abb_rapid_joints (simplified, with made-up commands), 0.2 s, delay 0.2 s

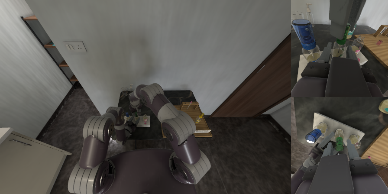R joints -28 43 27 72 0 37 1, 476 27 158, 1 1 -100, 45 -89 0, 46. L joints -12 63 54 80 -19 -96 -6, 465 35 96, 85 -50 -18, -51 -86 -1, 50. Torso joints 760. Base. Head -6 49. Camera 22 -7 888, 65 -7 -75, -10 -100 0
T_ROB_R: MoveAbsJ [-27.5,43.3,26.9,71.9,0.0,37.1,0.5], v10, fine, tool0;
T_ROB_R: g_MoveTo 46.4;
T_ROB_L: MoveAbsJ [-11.5,63.1,54.2,80.2,-18.6,-96.2,-6.0], v10, fine, tool0;
T_ROB_L: g_MoveTo 49.6;
Set_torso [759.8];
Set_base [0.0,0.0,0.0];
Set_head [-5.7,48.7];

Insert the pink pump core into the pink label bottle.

T_ROB_R: MoveAbsJ [-25.0,36.1,25.9,76.0,0.2,40.8,-0.2], v200, fine, tool0;
T_ROB_R: g_MoveTo 37.6;
T_ROB_L: MoveAbsJ [-11.9,60.7,59.5,84.9,-18.7,-103.5,-8.3], v150, fine, tool0;
